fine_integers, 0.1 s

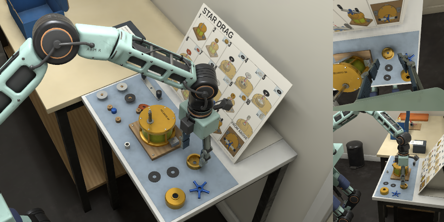R 602 -154 852, -1 1 -100, 6 -100 -1, 66. Base. Camera 116 -679 1857, 38 52 -76, 81 -58 1
60184,-15438,85204,-31339,-1011,228,6578,0,0,0

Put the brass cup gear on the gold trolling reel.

60471,-15402,84809,-31342,-1014,70,6579,-1,-13,1
